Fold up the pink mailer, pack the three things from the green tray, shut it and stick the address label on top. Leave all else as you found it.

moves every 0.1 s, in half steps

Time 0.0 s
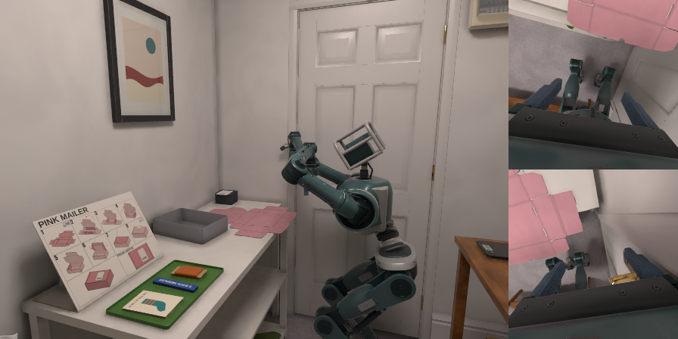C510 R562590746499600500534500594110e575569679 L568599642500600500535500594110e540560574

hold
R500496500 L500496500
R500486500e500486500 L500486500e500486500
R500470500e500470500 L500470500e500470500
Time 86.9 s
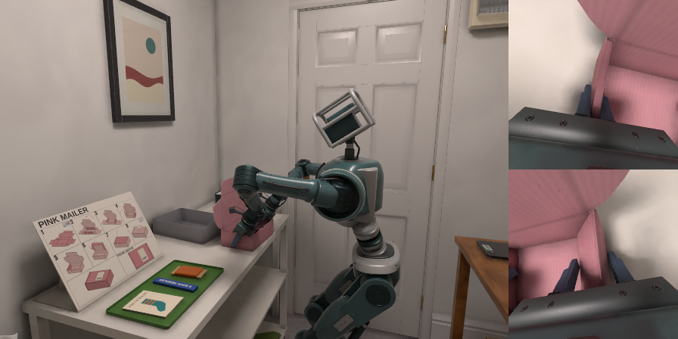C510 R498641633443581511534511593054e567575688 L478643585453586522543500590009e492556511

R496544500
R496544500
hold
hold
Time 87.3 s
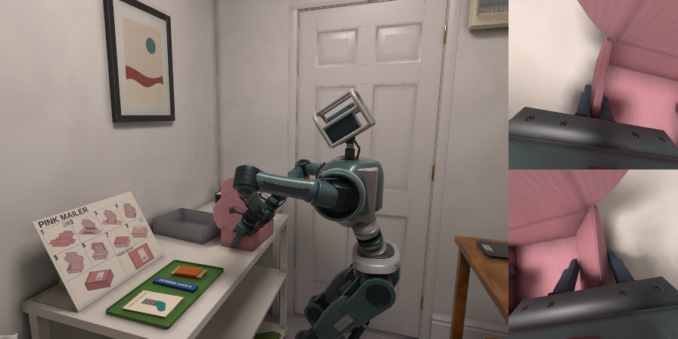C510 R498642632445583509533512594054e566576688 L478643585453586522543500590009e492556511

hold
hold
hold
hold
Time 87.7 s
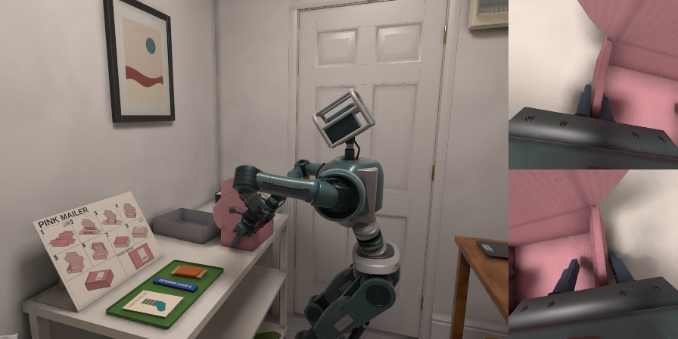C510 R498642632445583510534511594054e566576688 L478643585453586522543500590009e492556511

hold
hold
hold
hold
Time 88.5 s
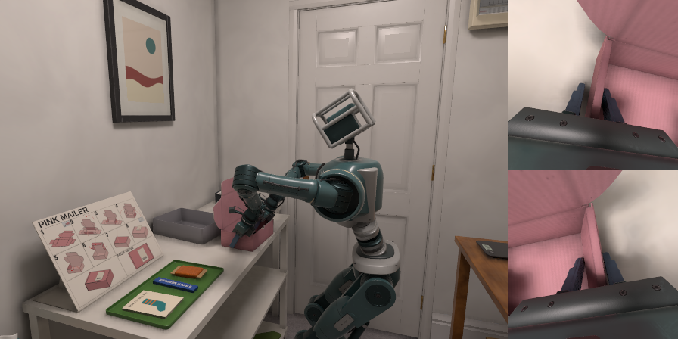C510 R499643634452586519540502592032e563575686 L478643585455586522543499590036e492555511

R502526516506506499500 L498468502501498504540
R501520512 L498440504500500502540
R501510512 L498420504500500500540e516444484
R499498510505498505500 L497416494500494496540
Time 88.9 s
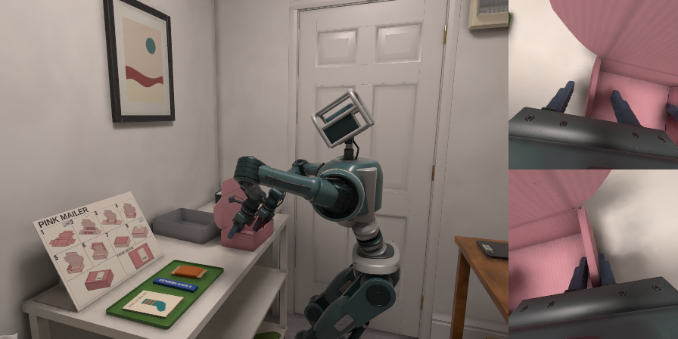C510 R500643636454586520542502591017e563575686 L478629585454586522542499591072e495548508

R497492508 L494430449504470480540
R498492504 L488450402511444463533
R498504500 L482464387515430460500
R498518500502500502497 L475476392515422464500e531506413
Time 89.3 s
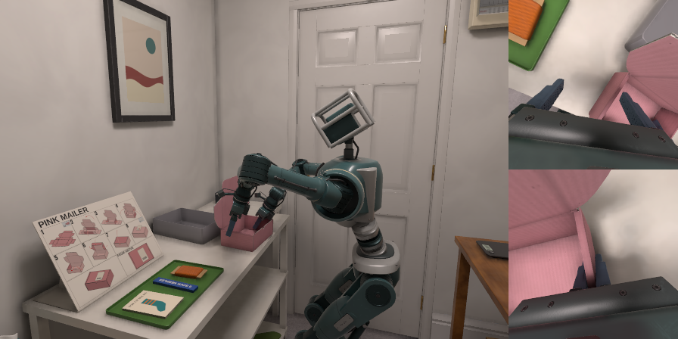C510 R499642636452585522541500591010e563574686 L474618565469594513499486599108e500544490

R500530500 L468488401512416469500e526508435
R502534500 L461498409511416473500e520514448
R502542500 L456504412511416475500e517518458
R502546500 L454506414509414477500e517516464
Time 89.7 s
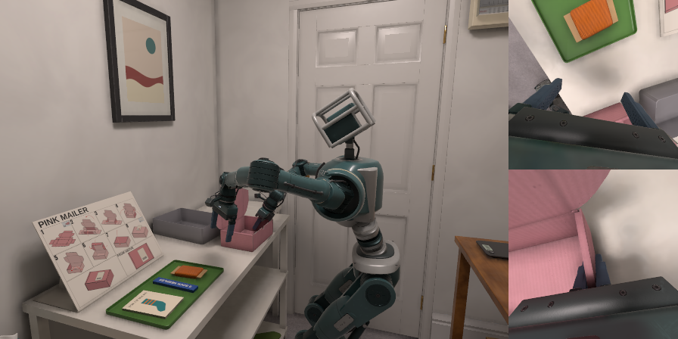C510 R499643636452585522541500591010e563575686 L466617545483598506437485576109e505546477

R504546500 L452508415508414481500e515530462
L453508420506420487500e512534465
L470508448503450492500
hold
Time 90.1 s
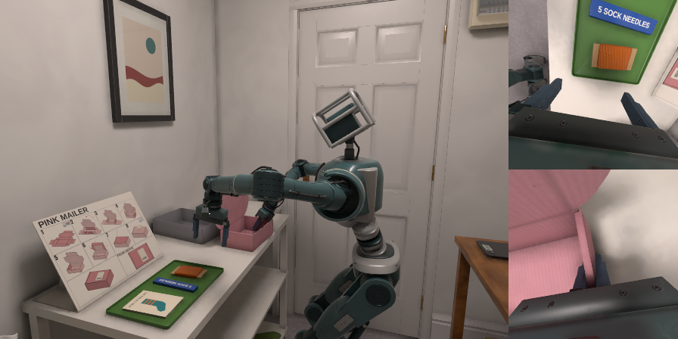C510 R499643636452585522542500591009e563575686 L459618532490599504408489538109e508552470

hold
hold
hold
hold
L496502503
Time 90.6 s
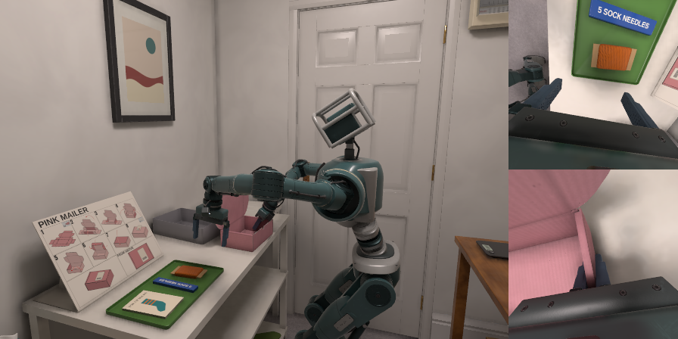C510 R499643636452585522542500591009e563575686 L459617532489599503408489539109e508552470

L494504503
L494504503
hold
hold
R498528498500500500521 L475508461500462496500
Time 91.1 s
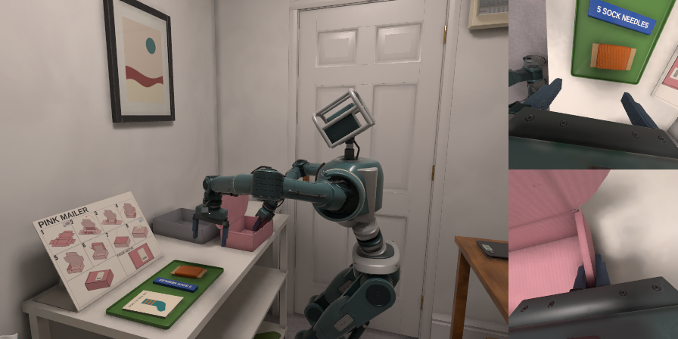C510 R499643636452585522542500591009e563575686 L458618532489599503408489539109e508552471

R494512497 L451514421503424492500
R494504497 L443518404505412493500
R494492499 L445516403503412494500
R496466500 L445516403503412494500
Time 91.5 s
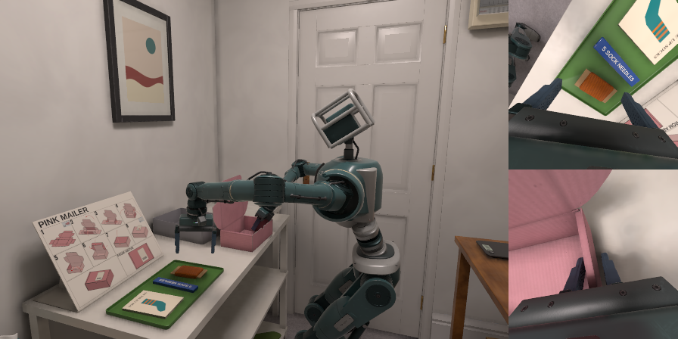C510 R499642636453585521541500591030e562575686 L447621513494600501403494478109e509555467

R496436500 L445516405502412496500
R498418500 L445518403500412496500
R504416502e511450505 L447518405500414496500
R520424504493500493500 L449520409500420496500
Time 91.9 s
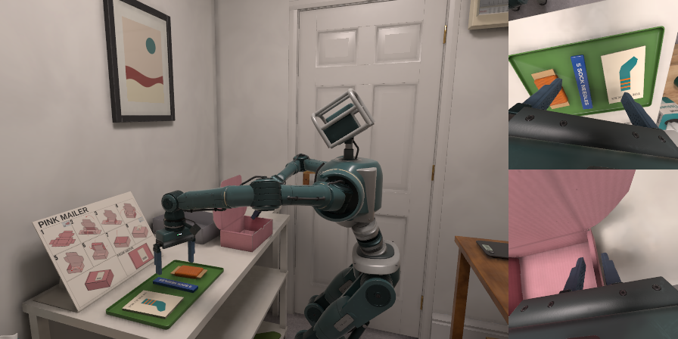C510 R499626636452585522541500591030e564566687 L434624492498600500438499422109e506559470

R539436509486498486500 L454524416500432498500
R563458514476496479500 L465528437500458500500
R582478518469496472500 L479532459500482500500
R590486519465494470500 L487526478500494500500
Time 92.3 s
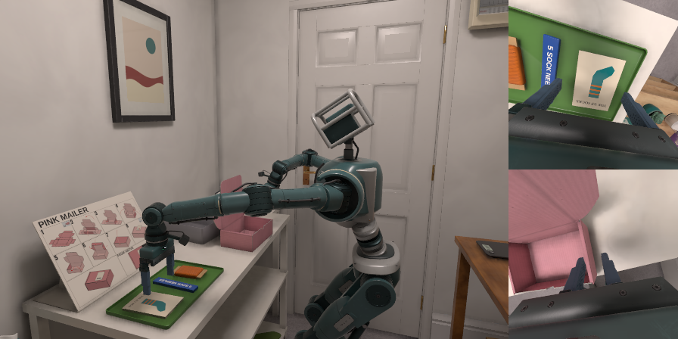C510 R512616639465593506540509591030e578562694 L427630478500600500469500405109e501565477

R592486519465494470500 L493514489
R587486517467494470500 L497506496
R575488515471494474500
R549492510480496481500
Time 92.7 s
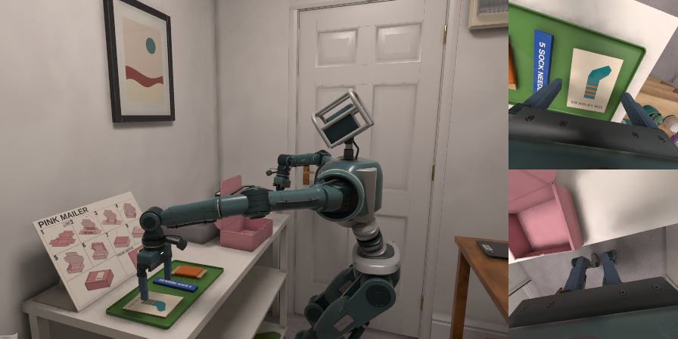C510 R530612642484597481539523589030e597565699 L425632476500600500470501405109e500567479

R528496505489500489500
R512500501
R504502502498500498500
hold
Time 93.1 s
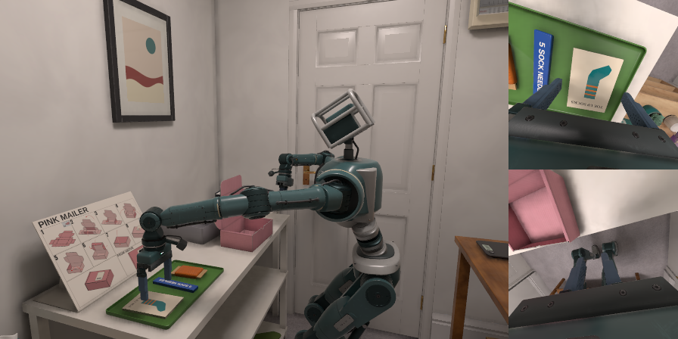C510 R534611643489597476540526588030e600565700 L425632476500600500470500405109e500567479

hold
hold
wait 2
R502500500 L504500499
hold
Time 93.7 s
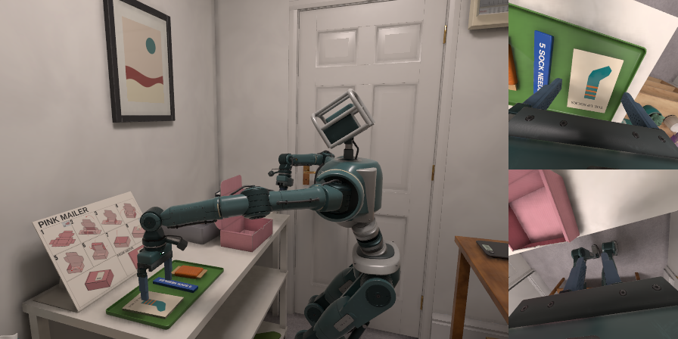C510 R534611643490597476540526588030e600566700 L426632476500600500469500405109e500566478

R502500500
hold
R500500500
hold
L500510500
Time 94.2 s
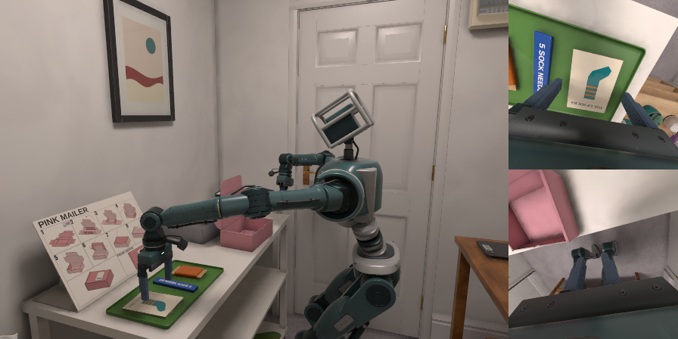C510 R534611643490597476540526588030e601566700 L426632476500600500470500405109e500566478

L498528502500498500500
L496538501
L496540501
L498536502
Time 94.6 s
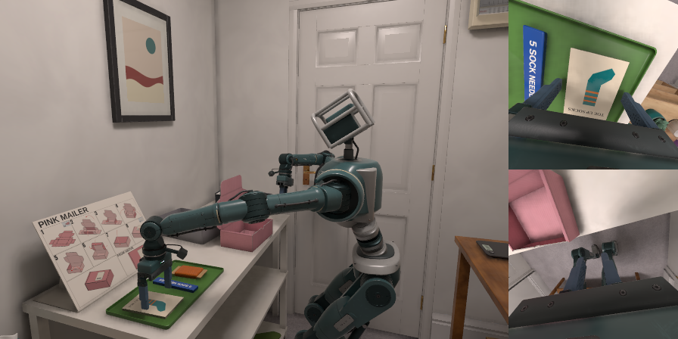C510 R534611643490597476540526588030e601566700 L425640477500600500470501404109e499570480

L500534502
L500528500
L500522500
L500514500
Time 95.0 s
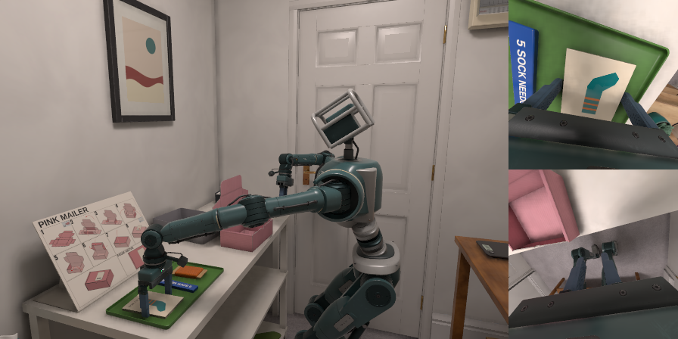C510 R534611643490597476540526588030e601566700 L425646477500600501470501404109e498574481

L500506500
hold
hold
L500500500500500500492
hold
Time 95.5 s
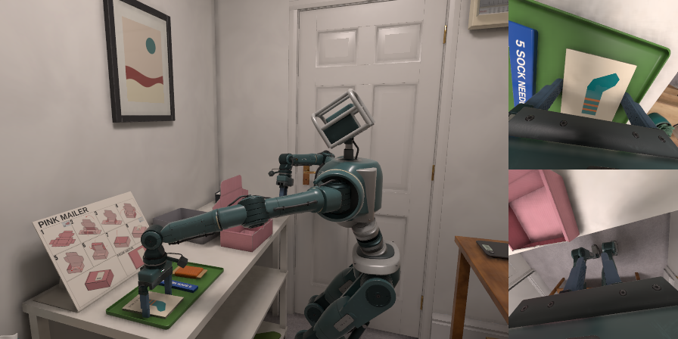C510 R534611643490597476540526588030e601566700 L425646477500600501470501404104e498574482

L500500502
hold
hold
L500498500
L500488500
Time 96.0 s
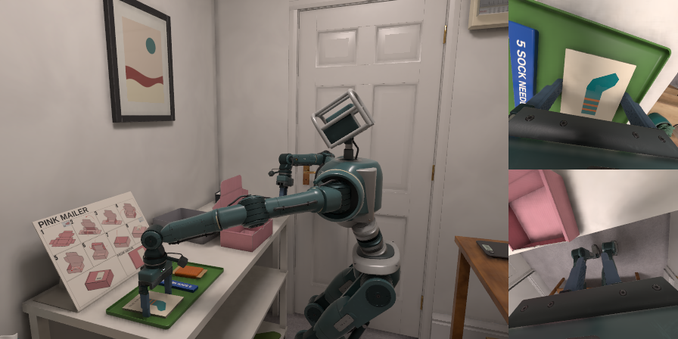C510 R534611643490597476540526588030e601566700 L425646477500600501470501405104e498574482

L500472500
L503434506500502500500
L510404517500508500500
L527416544500520500500
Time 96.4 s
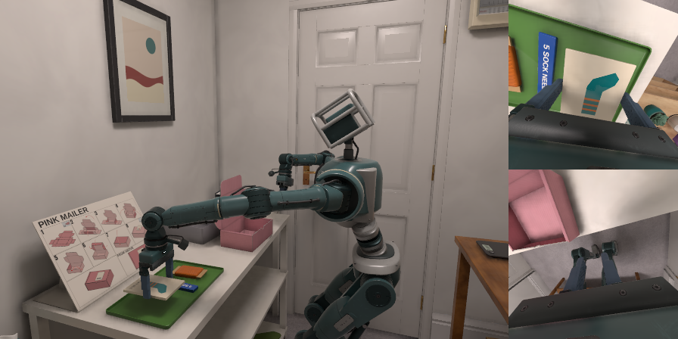C510 R534611643490597476540526588030e601566700 L427630480500600501466500406104e501566477

L542446570500532500500e531452458
L552468587500542498500e530464465
L558476598502548498500e526474473
L562480602502550498500
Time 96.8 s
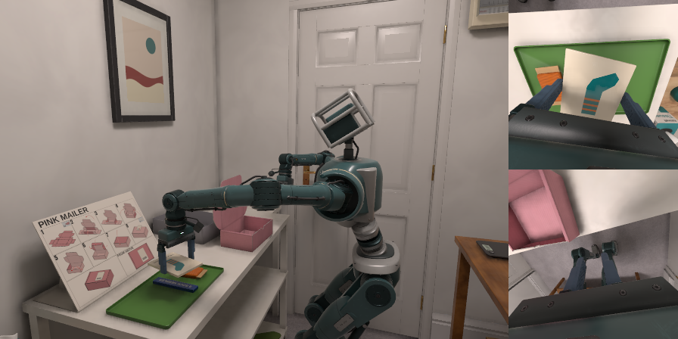C510 R534611643490597476540526588030e601565700 L439623499500600501437501422104e507558469

L564482605500550500500
L563484607500550500500
L563486607500550498500
L561490606500550498500e487482525
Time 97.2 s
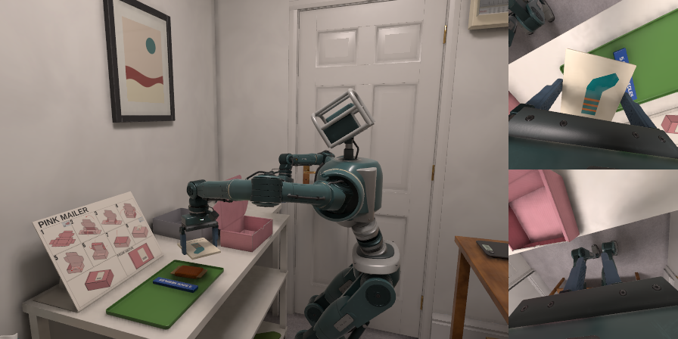C510 R534611643490597476540526588030e601565700 L454620522500600500413500451104e508555469

L561494606502550498500e484480530
L563496607502550498500
L563498607500550500500
L561500606500550500500
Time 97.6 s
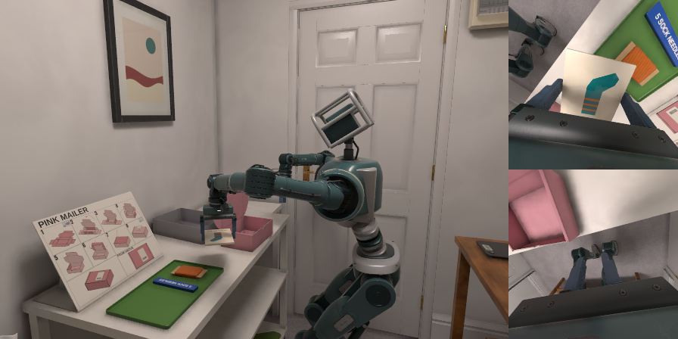C510 R534611643490597476540526588030e601565700 L468619545500600499401500487104e503551478

L562498604502550500500e474484561
L561498606502548500500e475480570
L559500608502544502500
L550502601502536502500
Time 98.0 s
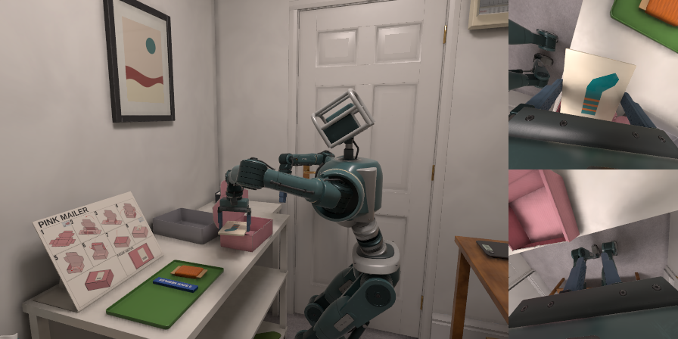C510 R534611643490597476540526588030e601565700 L481619568499600500403499523104e498548493

L537506589501526504500
L528506584503518508500
L522508581505512509500
L520510583505510509500
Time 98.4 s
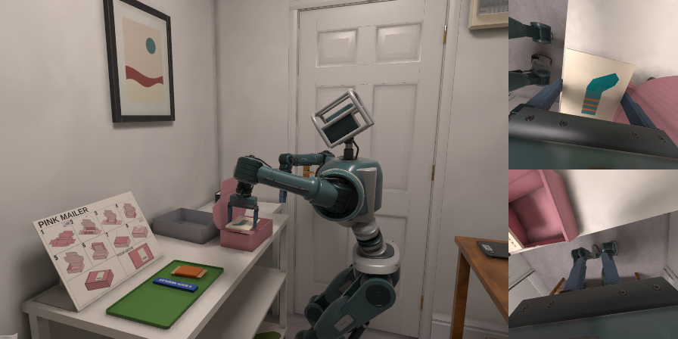C510 R534611643490597476540526588030e601565700 L488621586493600503407493535104e495548509

L518510581505508511500e501494577
L517508577505506511500
L516508568503506508500
L512508550503506506500
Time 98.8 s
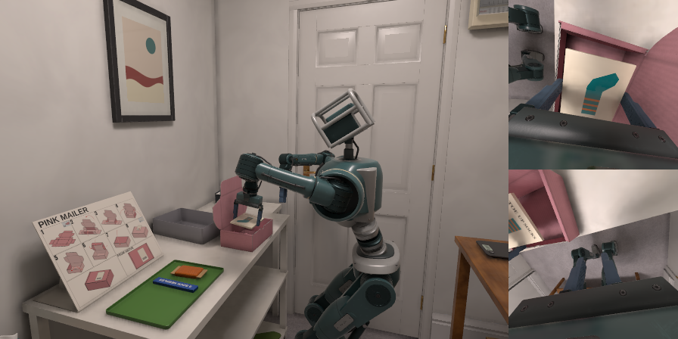C510 R534611643490597476540526588030e601565700 L492623602487599505409486540104e495548525

L507502529
L503500512
hold
hold
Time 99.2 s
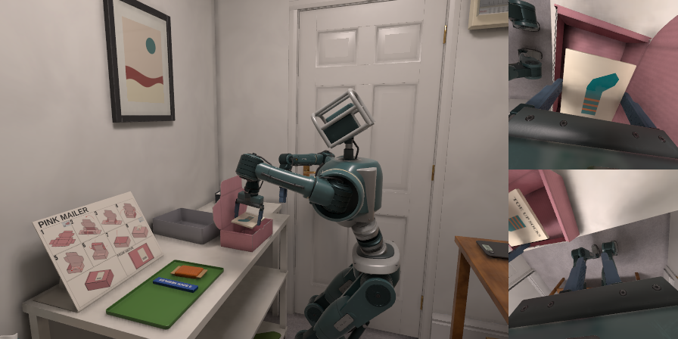C510 R534611643490597476540526588030e601565700 L492623605486599506410485540104e495548529

L496514501494500485500
L494530503488500470500
L494544501491502479500
L498548500497502494500
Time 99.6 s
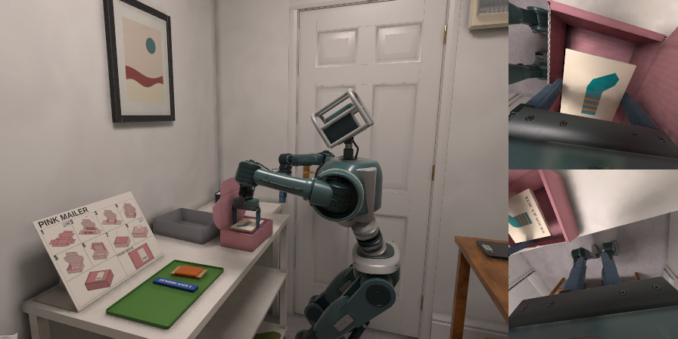C510 R534611643490597476540526588030e601565700 L491631605500600500409500542104e494555532

L500550498
L500552500
L500554500
L500550500
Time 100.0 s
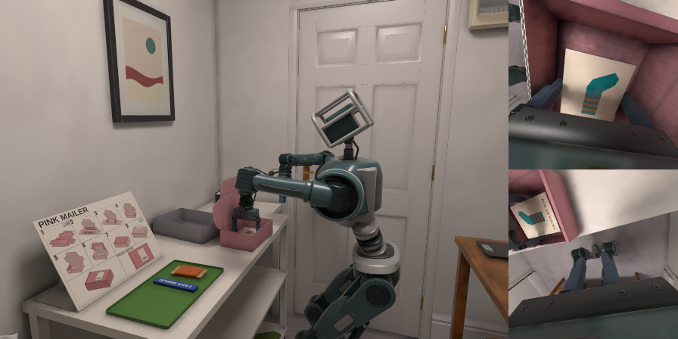C510 R534611643490597476540526588030e601565700 L491642605500600500409500541104e494561534

L500536500
L500522500
L500510500
hold
hold
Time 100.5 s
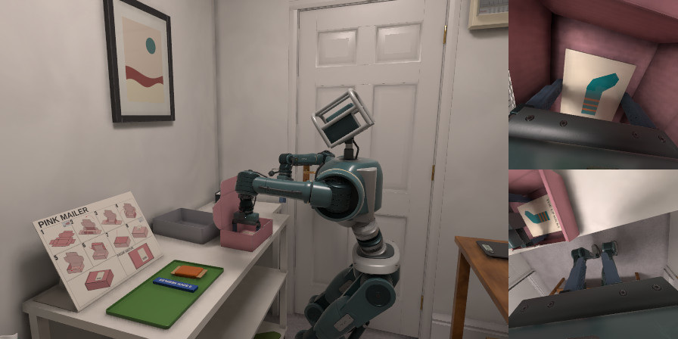C510 R534611643489597476540526588030e601565700 L491646605500600500409500541104e494564535

L500502500500500500505
L500500502
hold
L500498500
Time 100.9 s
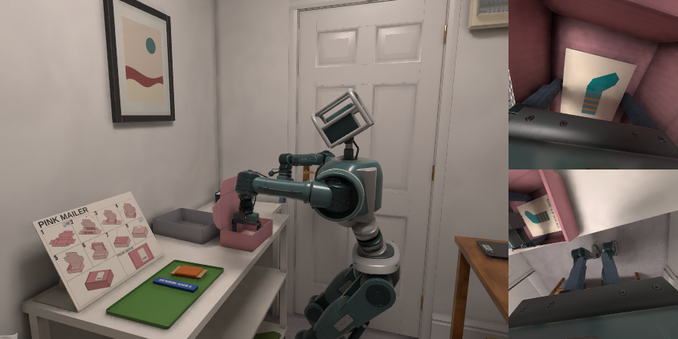C510 R534611643490597476540526588030e601565700 L491646605501600500409501541109e494564535

L500488500
L500474500
L500446500
L500422500e505452491
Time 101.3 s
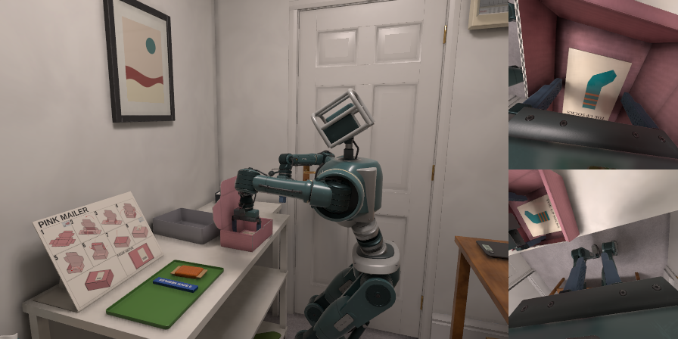C510 R534611643490597476540526588030e601565700 L491640605500600500409500541109e494561534

L502412502
L502420500
L500450500
hold
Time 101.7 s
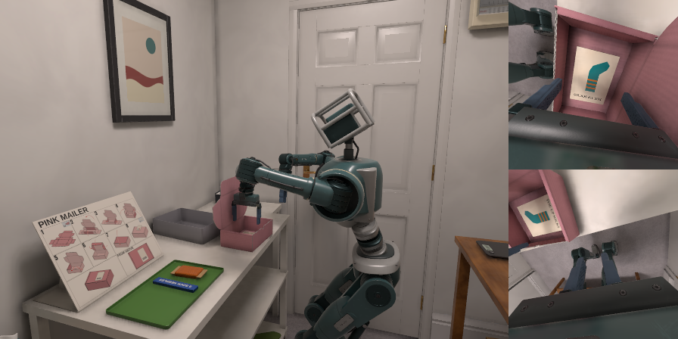C510 R534611643490597476540526588030e601565700 L491624605500600500409500541109e495552532

hold
hold
L488492452500494500460
L478484403500488500460
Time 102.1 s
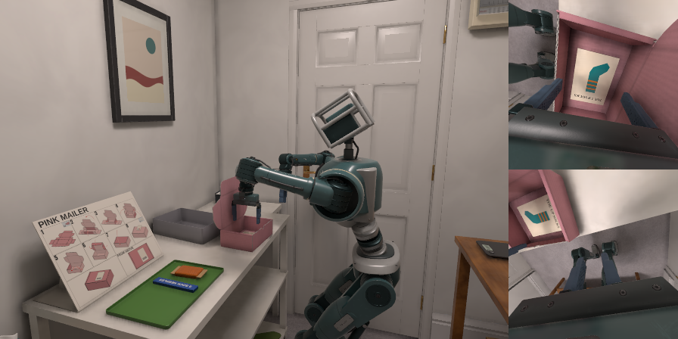C510 R534612643490597476540526588030e601565700 L490623602500600500408500540103e494551528

L472480382502486500460
L470482383500484500460
L461486388498474500463e512490399
L453492391498464500500e517494407
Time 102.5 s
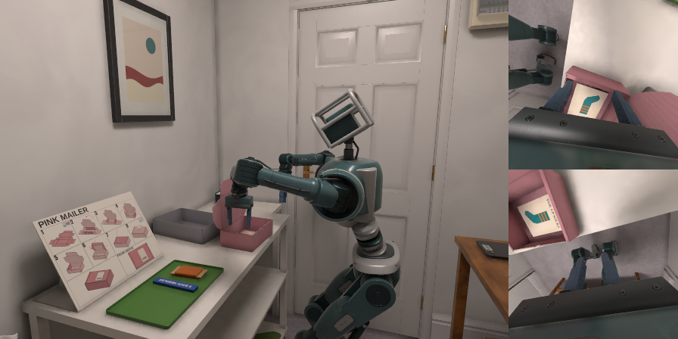C510 R534611643490597476540526588030e601565700 L483619576500600500403499526067e495549503

L444496396500454498500e518504416
L436500399500448498500e519508428
L432504401498444500500e520510438
L431502403498442500500e521508446
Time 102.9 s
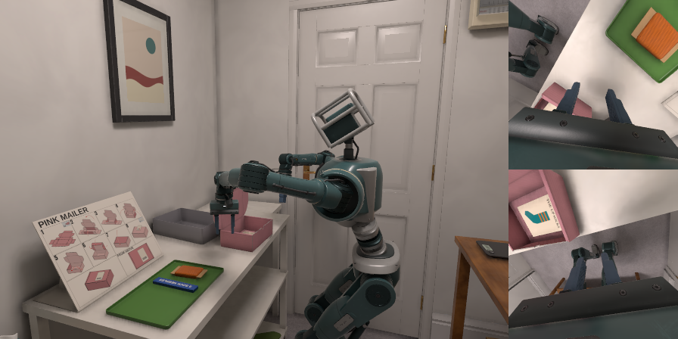C510 R534611643489597476540526588030e601565700 L469619554500600500401500488048e499550486

L431502403500440500500
L431506403498440502500
L429514405498440502500
R500500500 L429518407500438500500
